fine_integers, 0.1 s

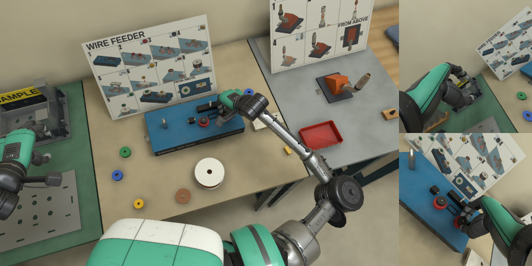R 562 -294 85, 2 1 -100, 97 22 2, 17, tips 10 29 124, 24 62 126, 6 61 125, -11 43 56, -22 42 51. L 488 219 324, 37 -3 -93, -92 8 -37, 43, tips 15 -18 124, 24 -76 126, 6 -76 126, -10 -40 66, -22 -39 60. Camera 111 -97 986, 41 -9 -91, -28 -96 -3
56158,-29395,8462,19533,24500,318,1717,995,2900,12413,2353,6180,12572,614,6055,12490,-1056,4325,5573,-2198,4171,5052,48793,21920,32367,-19307,21033,-4049,4338,1532,-1752,12438,2375,-7573,12552,649,-7608,12562,-984,-4020,6623,-2154,-3863,5996

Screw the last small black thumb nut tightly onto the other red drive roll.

56159,-29277,9020,19618,24433,310,1905,1110,2884,12384,2363,6257,12559,696,6179,12472,-1075,4357,5551,-2145,4132,5109,48790,21973,32366,-19319,21021,-4056,4349,1520,-1736,12438,2419,-7636,12550,647,-7613,12559,-990,-4023,6587,-2113,-3912,5964
